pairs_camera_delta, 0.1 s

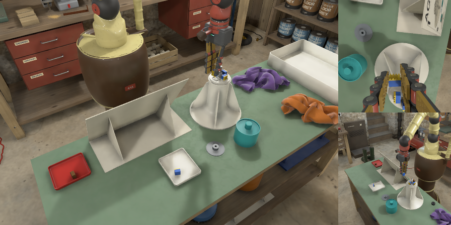R 173 -169 993, 1 73 68, -65 -51 56, 21. Camera 1637, -2 -73 -68

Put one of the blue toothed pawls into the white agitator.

position x=+16 y=-27 z=+27 rotation rx=+0.5 ry=+2.2 rz=+1.8 grip=-21
